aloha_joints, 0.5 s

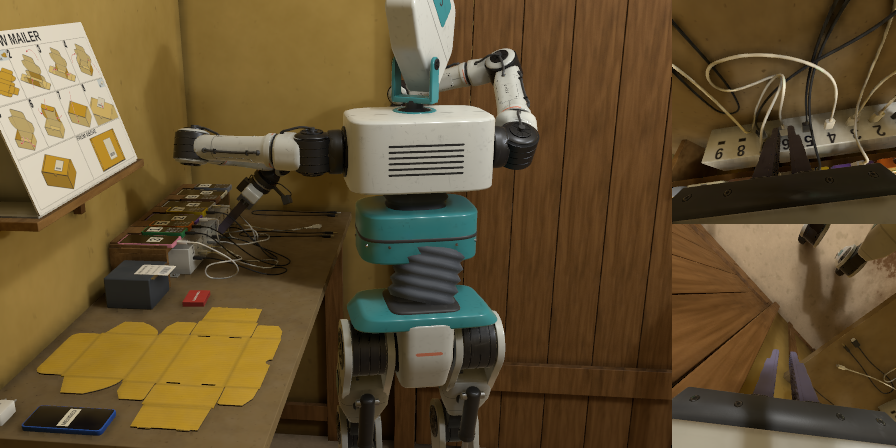R joints 121 12 -118 87 115 -65 39, 511 -22 153, 17 8 -98, -44 90 0, 20. L joints 91 69 -111 120 49 -101 131, 409 473 49, 16 65 -75, -97 24 0, 15. Torso joints 361. Base. Camera -1630 354 703, 95 -9 -31, -10 -99 -2
[1.597, 1.201, -1.931, 2.098, 0.853, -1.756, 2.279, 0.11, 2.107, 0.215, -2.066, 1.524, 2.010, -1.130, 0.683, 0.15, 0.361, 0.000, 0.000, 0.000]

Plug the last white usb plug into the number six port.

[1.590, 1.206, -1.944, 2.077, 0.816, -1.758, 2.276, 0.00, 2.105, 0.208, -2.065, 1.517, 2.011, -1.132, 0.683, 0.15, 0.361, 0.000, 0.000, 0.000]
